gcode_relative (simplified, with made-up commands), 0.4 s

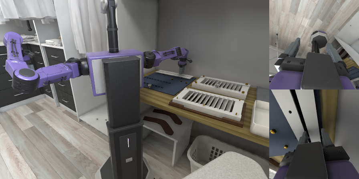R 359 -781 50, 0 0 -100, 49 -87 0, 49. L 147 536 250, 0 0 -100, 77 -64 0, 94. Base. Camera -890 210 528, 86 -31 -40, -35 -94 -2

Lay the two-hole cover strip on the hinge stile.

T1 G91 G1 X0.4 Y0.1 Z-3.5
